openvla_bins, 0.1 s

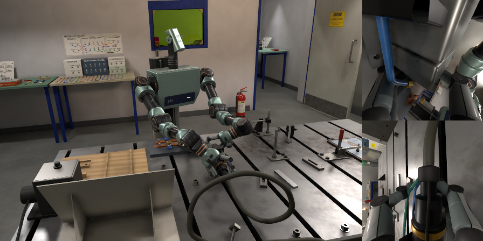R 213 241 1178, 74 67 -10, -66 74 11, 22, tips 0 -27 143, 12 13 147, -12 11 145. L 137 153 1432, -84 52 16, -53 -73 -43, 23, tips 0 20 146, 12 -19 146, -12 -20 147. Base. Camera 707, -4 -94 -34

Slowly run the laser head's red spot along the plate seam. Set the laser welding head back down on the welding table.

128 130 129 128 128 128 14 128 128 128 128 128 128 128 128 128 128 130 129 128 128 128 16 128 128 128 128 128 128 128 128 128 128 128 128
